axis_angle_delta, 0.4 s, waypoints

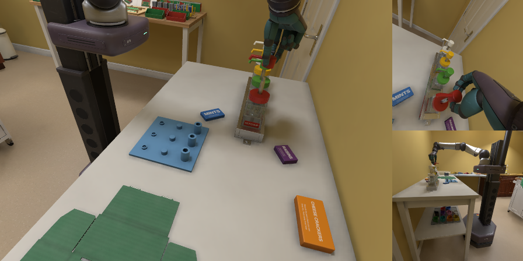R 626 -128 1101, -1 0 -100, 39 92 0, 27, tips 15 26 124, 24 68 125, 7 67 125, -10 41 62, -21 40 56. Base. Camera 586 -705 1289, -18 76 -63, 96 29 7

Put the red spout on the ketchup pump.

position: 0.0 0.0 -1.0; rotation: 0.11 -0.41 -0.90 1.1; gripper: 1.2; thumb: 0.1 0.7 -0.1; index: 0.0 -0.3 0.0; middle: -0.1 -0.4 -0.1; ring: 0.0 0.0 -0.1; little: 0.0 0.0 0.1
base: 0.0 0.0 0.0
